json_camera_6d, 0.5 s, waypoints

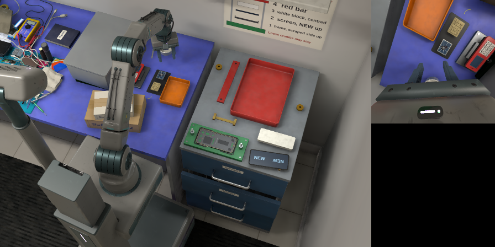R -83 -294 2046, 7 60 80, -97 21 -8, 50. Base. Camera 1689, -4 -51 -86
{"arm": {"position": [-0.083, -0.294, 2.046], "rotation": [0.217, 0.769, -0.601, -0.974, 0.214, -0.079], "gripper": 0.050}, "base": [0.000, 0.000, 0.000]}

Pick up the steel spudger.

{"arm": {"position": [-0.137, -0.379, 2.110], "rotation": [-0.040, 0.852, -0.522, -0.998, -0.012, 0.057], "gripper": 0.040}, "base": [0.000, 0.000, 0.000]}
